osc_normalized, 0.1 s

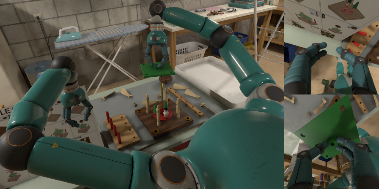R 532 -101 296, -15 21 -97, -83 -56 1, 18, tips 0 -17 145, 12 19 146, -12 17 146. L 522 300 189, 2 1 -100, 8 -100 -1, 24, tips 0 21 145, 12 -20 146, -12 -20 146. Base. Camera -108 403 671, 70 -45 -55, -58 -81 -8

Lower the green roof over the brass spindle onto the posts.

[-0.097, 0.026, -0.038, 0.003, -0.010, 0.136, 0.94, 0.000, 0.000, 0.000, 0.000, 0.000, 0.000, 0.000, 0.000, 0.000, 0.000, 0.000, 0.000, 0.000, 0.000, 0.000, 0.61, 0.000, 0.000, 0.000, 0.000, 0.000, 0.000, 0.000, 0.000, 0.000, 0.000, 0.000, 0.000]
